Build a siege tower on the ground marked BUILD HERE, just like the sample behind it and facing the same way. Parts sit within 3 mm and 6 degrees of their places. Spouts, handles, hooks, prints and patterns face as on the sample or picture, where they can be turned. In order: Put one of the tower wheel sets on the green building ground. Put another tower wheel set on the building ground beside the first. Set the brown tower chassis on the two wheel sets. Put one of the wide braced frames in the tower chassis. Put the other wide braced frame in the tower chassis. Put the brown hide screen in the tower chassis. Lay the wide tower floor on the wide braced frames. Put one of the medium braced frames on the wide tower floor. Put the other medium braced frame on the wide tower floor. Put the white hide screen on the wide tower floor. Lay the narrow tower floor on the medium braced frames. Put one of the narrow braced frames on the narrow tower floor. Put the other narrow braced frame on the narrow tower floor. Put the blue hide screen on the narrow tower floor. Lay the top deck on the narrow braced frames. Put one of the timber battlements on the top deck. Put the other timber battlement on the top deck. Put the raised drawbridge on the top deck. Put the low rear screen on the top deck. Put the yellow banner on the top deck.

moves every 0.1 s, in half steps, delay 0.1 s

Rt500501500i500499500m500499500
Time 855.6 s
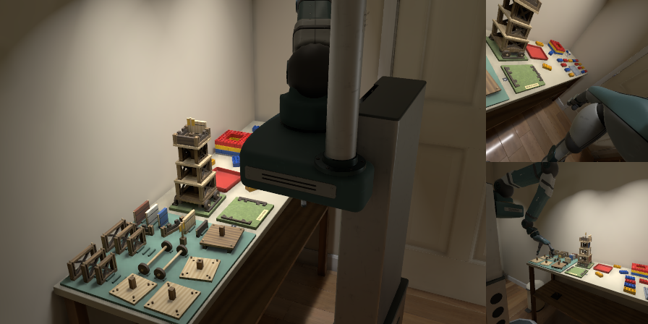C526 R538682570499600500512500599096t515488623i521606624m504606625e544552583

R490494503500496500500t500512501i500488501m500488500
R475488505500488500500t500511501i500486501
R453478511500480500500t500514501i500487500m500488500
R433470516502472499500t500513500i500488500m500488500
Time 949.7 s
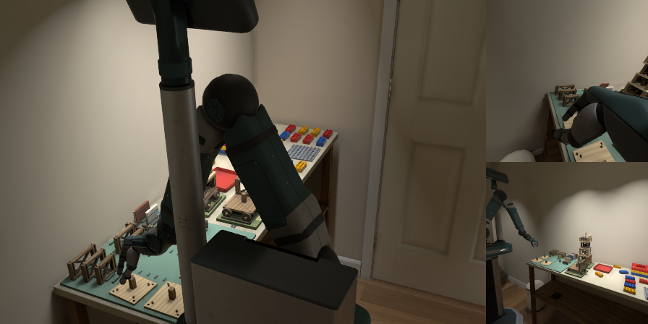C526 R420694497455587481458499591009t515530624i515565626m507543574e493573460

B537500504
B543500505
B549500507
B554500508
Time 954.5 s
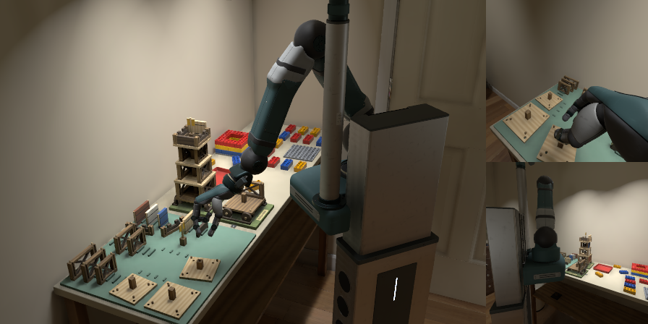C526 R467694542486587453403498525009t515530624i515565626m507543574e542573575

hold
hold
hold
R480500502500502500500t500501500i500498500
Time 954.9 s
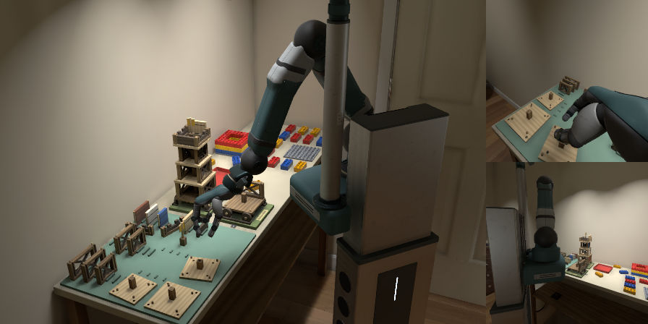C526 R467694541486587453403498525009t515530624i515565626m507543574e542573575

R458502504500504500500t500505499i501494499m500501499
R430506506500506500500t500502500i500498500m500501500
R412506508498508501500
R401506509498508501500t500499500
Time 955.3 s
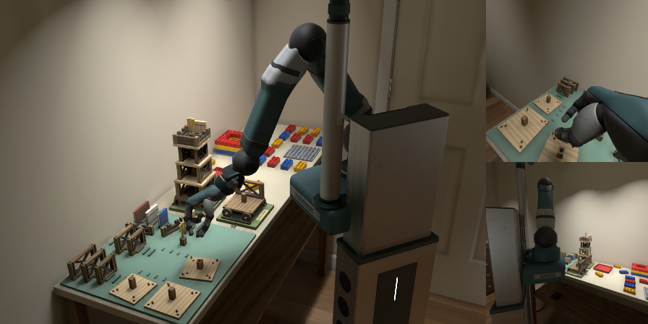C526 R459695542485587454404498527005t515532624i516561625m507544573e538575574

R398504511498508501500
R396504512498508501500
R394506513498508501500
R396506512499508503500
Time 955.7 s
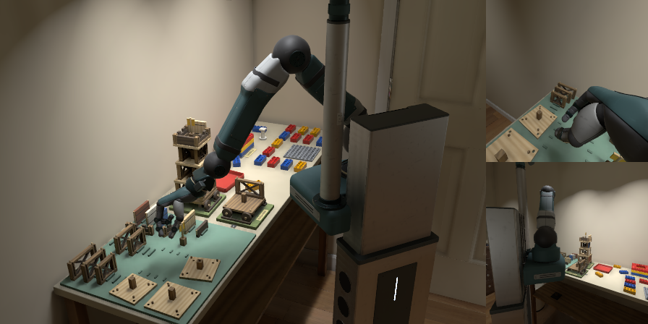C526 R437696543483587454405499533006t515532624i515562626m507544574e527583574

R396504512499506503500
R396504512499506503500
R396506512498506501500
R395506511497506502500
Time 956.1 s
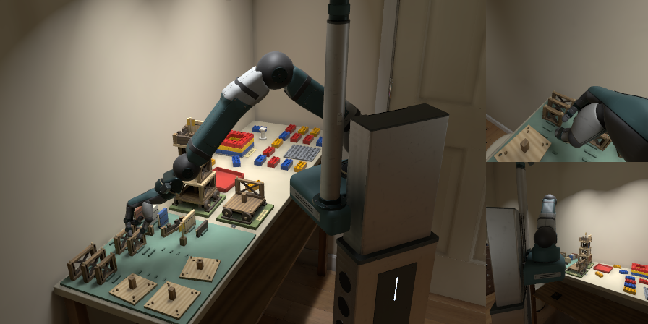C526 R415697545480586454407498537006t515532624i515562626m507544574e516593574

R395506511498506504500
R396506512499506503500
R399508513499506503500
R414520511
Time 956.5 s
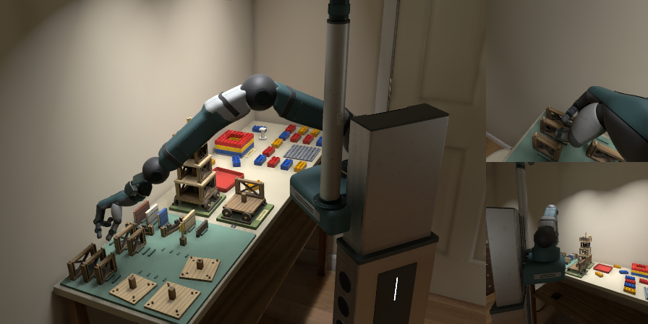C526 R393699546478586454409498541006t515532624i515562626m507544574e506609575

R433534509499504503500
R462542506
R486540504
R498524501
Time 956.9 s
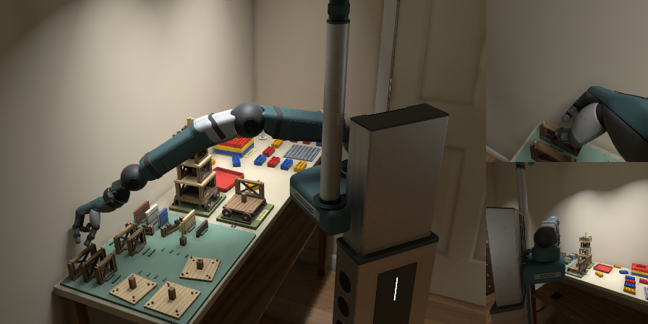C526 R379705548476586454410498543006t515532624i515562626m507544574e499628575

R501508502
hold
R501498502500500500500
R500500500
R497506502
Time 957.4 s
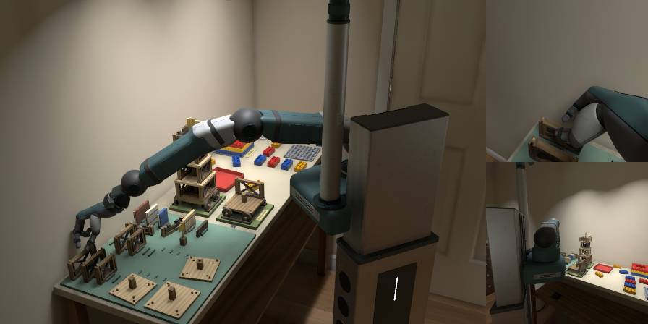C526 R378708548476585454410498543006t515532624i515562626m507544574e498630575

R490512503
R491516505
R497518502
R498514501
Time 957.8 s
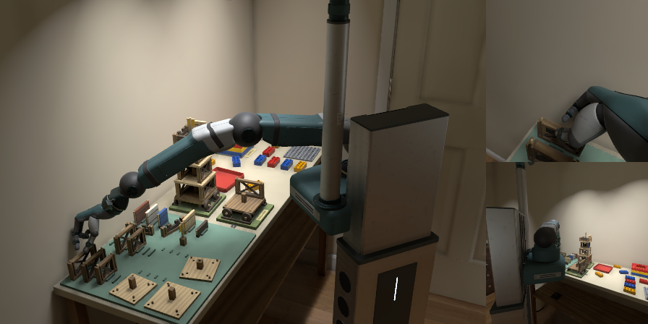C526 R377710548476585454410498543006t515532624i515562626m507544574e497634575

R500512500
R500510500
R500508500
R501508502
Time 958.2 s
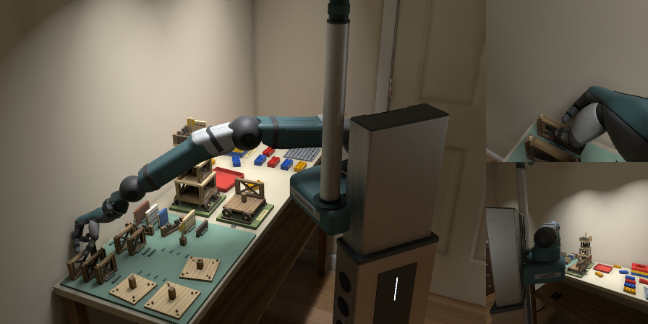C526 R377713549476585454410498543006t515532624i515562626m507544574e497636575

R501508502
hold
R500502500
hold
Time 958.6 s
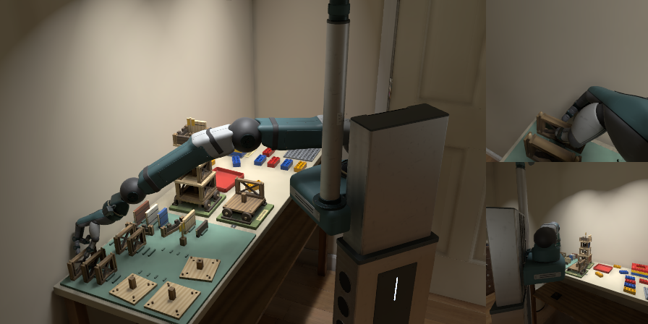C526 R377715549476585454410498543006t515532624i515562626m507544574e497637575

hold
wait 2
R502498499
hold
hold
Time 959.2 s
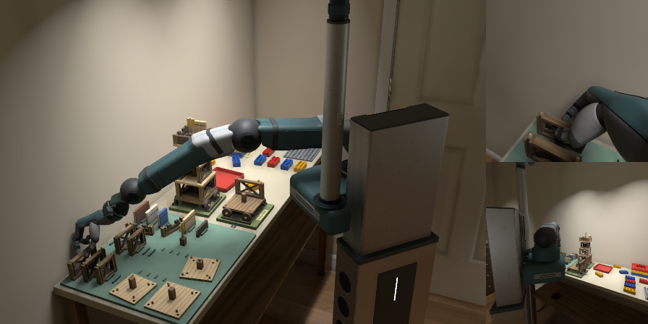C526 R377715549476585454410498543006t515532624i515562626m507544574e497637575

hold
Rt500504500i501494500
hold
Rt500504500i501493499
Rt500501500i500497499
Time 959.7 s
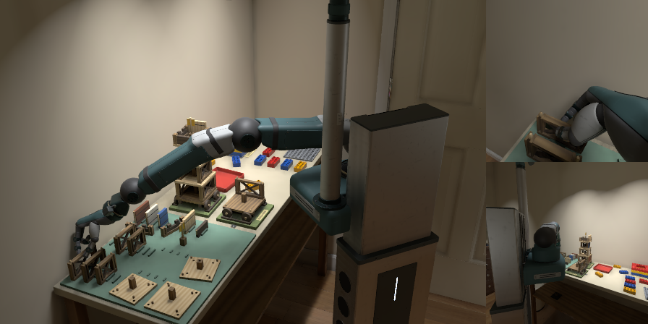C526 R377714548476585454410498543002t515534624i516558626m507544574e497637575

Rt500504499i501494498m500500499
Rt501509497i502491497m500500497
R500490500
R500472500t501509497i502490497m500500497
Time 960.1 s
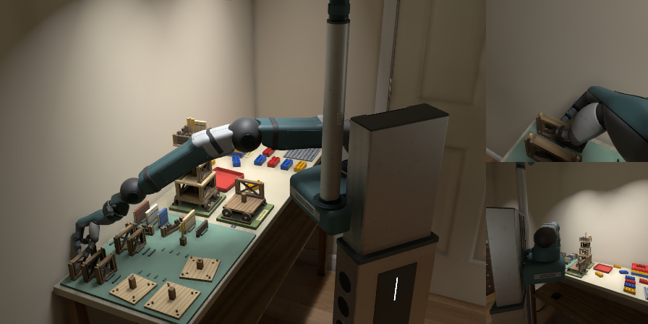C526 R377714548476585454410498543001t515535624i516557626m507544572e497637575

R505448497i501490497m500500497
R513428495m500500497
R525418488m500500497
R540422481500496500500
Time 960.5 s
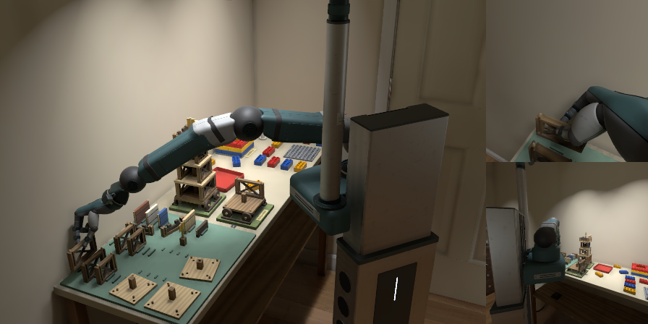C526 R378703548476585454410498543001t515535624i516557626m507544568e498629575

R558436473500494500500m500500497
R574454464499494498500
R582472459499492498500
R582486459502492499500m500500497
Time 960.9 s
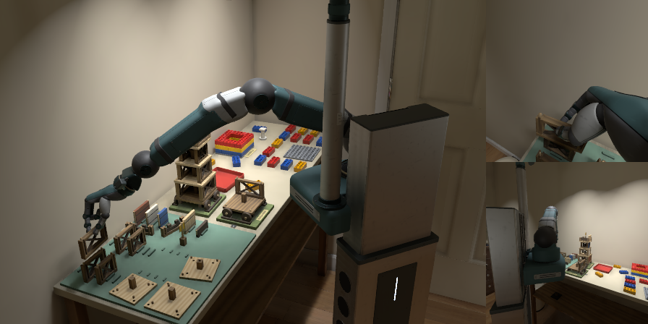C526 R391691542477585452408498540001t515534624i516557626m507544565e506609573

R574494464502492499500
R556498472501494497500
R533498481499496498500
R513500490
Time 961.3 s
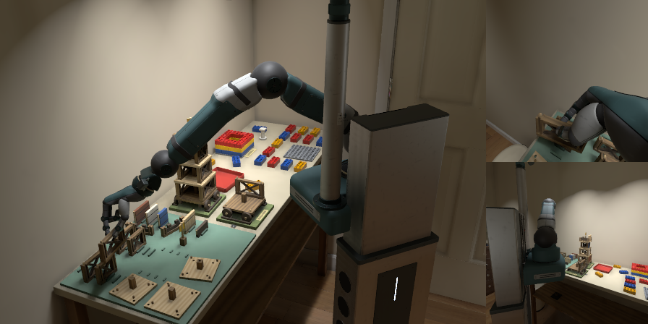C526 R405689536480585452406498535001t515534624i516557626m507544563e514597571

R502500496
hold
hold
B499500499
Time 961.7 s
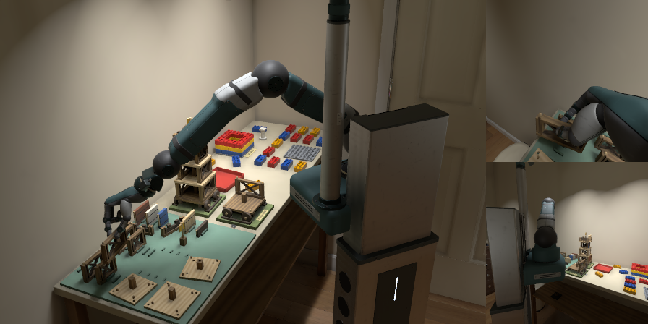C526 R406689535480585451406498535001t515534624i516557626m507544563e514596571

B495500495
B490500488
B484500480
B478501474
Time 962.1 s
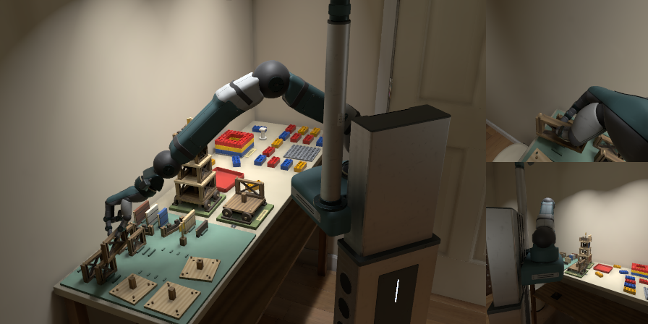C526 R406690536479585452407498537001t515534624i516557626m507544563e515596570

R501498502500500500500 B472501467
B467501462
B463501457
R500500500 B458502450
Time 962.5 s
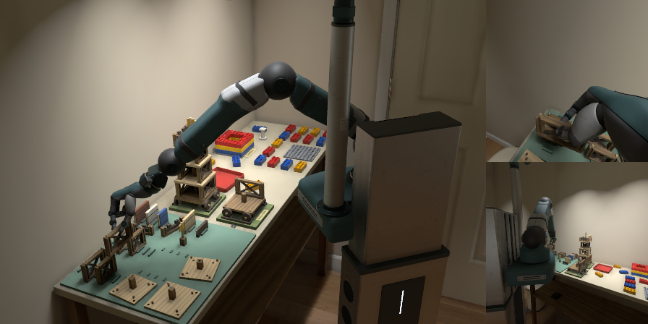C526 R408689543475585454411498546001t515534624i516557626m507544563e519596566

R499500503 B453502444
B449503440
B445503436
B442504431
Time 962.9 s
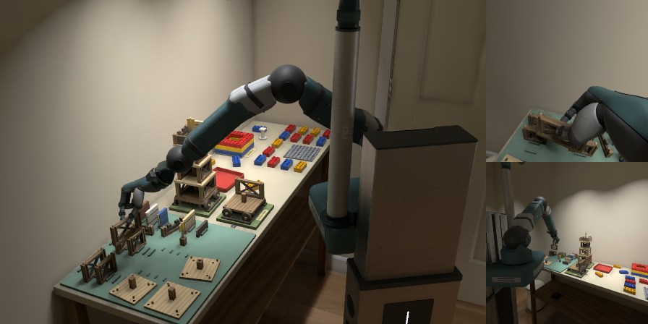C526 R411689555467585459420498560001t515534624i516557626m507544563e525596559

B438504427
B435505424
R500500500 B433505422
R501500502 B431505419
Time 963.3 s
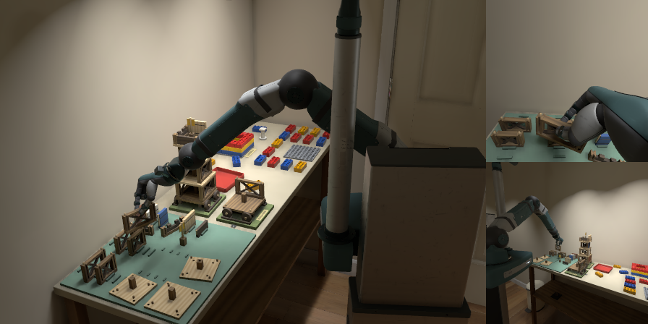C526 R419689568459585468435498576001t515534624i516557626m507544563e530596547

R501500502500500500500 B429506418
B427506415
B427506415
B427506415
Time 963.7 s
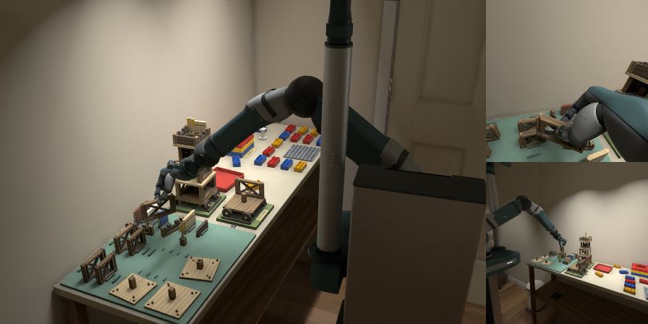C526 R431689580452585479456498590001t515534624i516557626m507544563e534596533

B427506415
B427506415
B428506416
B430506418
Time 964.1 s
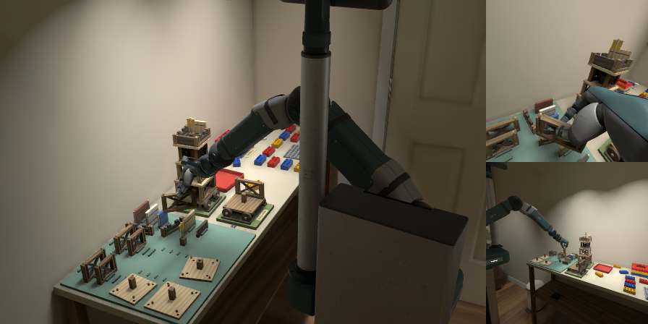C526 R446689590448585492481498598001t515534624i516557626m507544563e533596518

B431506420
Rt502509497i501491497m500501500 B433506422
B436505427
B438505430
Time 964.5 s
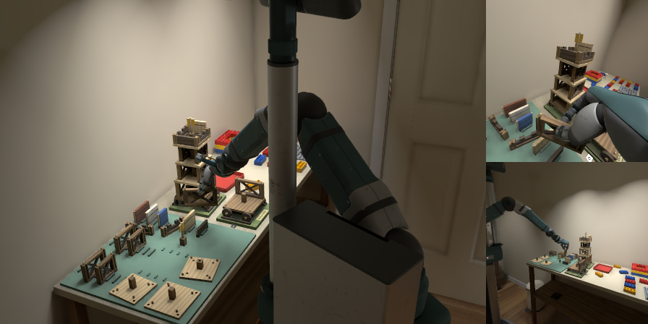C526 R462689595448585504505498600001t516534624i516557626m507545563e529596504

R500500500 B442505434
B446504438
B450504445
R498500501 B455503450
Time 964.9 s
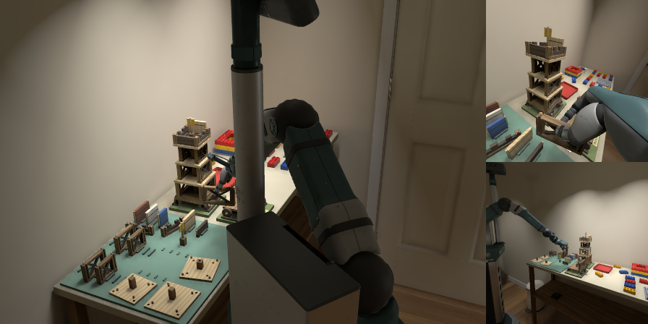C526 R476689596450585515525498597001t516534624i516557626m507545563e523596493

B459503455
B464502462
B469502468
B474502475
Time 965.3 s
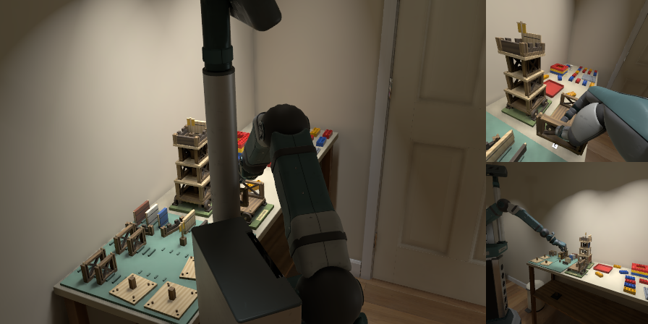C526 R486689595452585522538498592001t516534624i516557626m507545563e518596486

R500500500 B479501481
B485501488
R497500499 B491501493
hold
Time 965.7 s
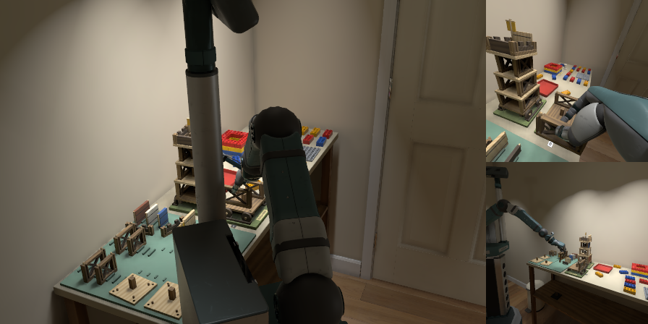C526 R488689594454585524544498590001t516534624i516557626m507545563e514596483

hold
hold
hold
R502504515 B500500500
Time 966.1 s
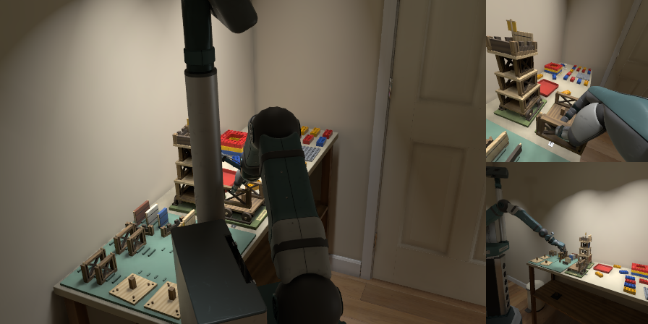C526 R488690594454585524544498590001t516534624i516557626m507545563e513597482

R502508536502500499500
R504514558503500498500
R506520573504500500500
R506532570504502500500
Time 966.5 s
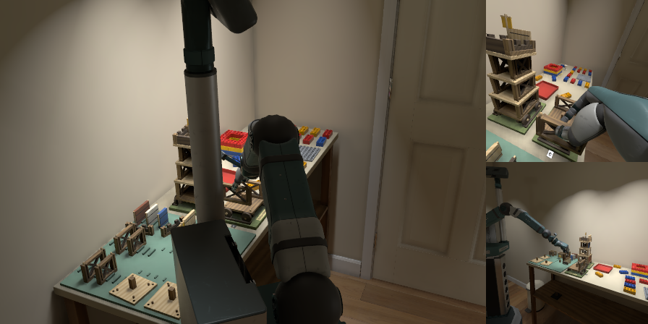C526 R488692603454585525543497590001t516534624i516557626m507545563e513602486

R506540557504500500500
R505540532504500500500
R504534511
R503520501
